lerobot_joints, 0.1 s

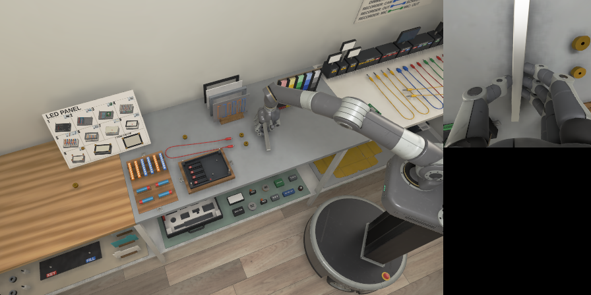R joints -7 63 -33 67 16 69 -74, 742 -125 29, 0 0 -100, 90 44 0, 16, tips 0 -20 175, 30 19 178, 0 19 178, -30 19 178. Torso joints 794. Base. Camera 571 852 1334, 22 -50 -84, -92 -40 0
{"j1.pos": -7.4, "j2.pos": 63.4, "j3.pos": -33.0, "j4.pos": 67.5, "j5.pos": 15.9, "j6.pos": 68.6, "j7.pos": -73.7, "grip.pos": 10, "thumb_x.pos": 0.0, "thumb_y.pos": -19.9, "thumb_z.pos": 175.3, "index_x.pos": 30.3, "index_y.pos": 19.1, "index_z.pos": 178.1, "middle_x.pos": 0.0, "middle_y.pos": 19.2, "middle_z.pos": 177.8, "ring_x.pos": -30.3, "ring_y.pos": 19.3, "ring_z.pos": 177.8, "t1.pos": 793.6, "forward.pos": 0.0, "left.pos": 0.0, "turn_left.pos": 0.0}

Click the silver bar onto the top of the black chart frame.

{"j1.pos": -7.5, "j2.pos": 63.3, "j3.pos": -33.1, "j4.pos": 67.6, "j5.pos": 15.9, "j6.pos": 68.6, "j7.pos": -73.5, "grip.pos": 1, "thumb_x.pos": 0.0, "thumb_y.pos": 7.2, "thumb_z.pos": 161.9, "index_x.pos": 30.3, "index_y.pos": 2.9, "index_z.pos": 172.2, "middle_x.pos": 0.0, "middle_y.pos": 3.2, "middle_z.pos": 172.0, "ring_x.pos": -30.3, "ring_y.pos": 5.1, "ring_z.pos": 172.1, "t1.pos": 793.6, "forward.pos": 0.0, "left.pos": 0.0, "turn_left.pos": 0.0}
